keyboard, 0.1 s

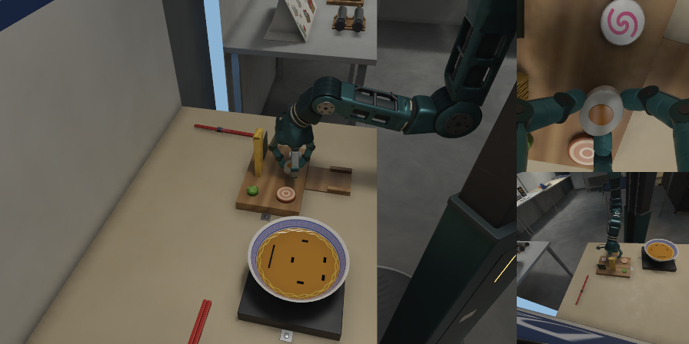R 75 668 726, -1 100 -1, 87 0 -49, 37, tips 0 -26 152, 23 13 152, -24 14 152. Base. Camera 729, -1 69 73, 100 2 0

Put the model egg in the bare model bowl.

> d1 r4 s5 k1 e5 j1 x15
